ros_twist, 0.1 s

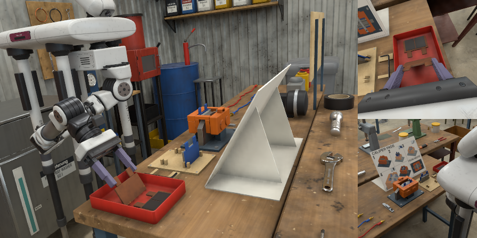R 611 -449 67, 67 0 -74, 0 -100 0, 72. Base. Camera 1108 -962 400, -49 82 -28, 87 49 -11

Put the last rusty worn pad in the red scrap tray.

twist: {linear: {x: -0.057, y: -0.001, z: -0.081}, angular: {x: 0.01, y: 0.41, z: -0.01}}
gripper: {position: 0.062}
cmd_vel: {linear: {x: 0.000, y: 0.000}, angular: {z: 0.00}}
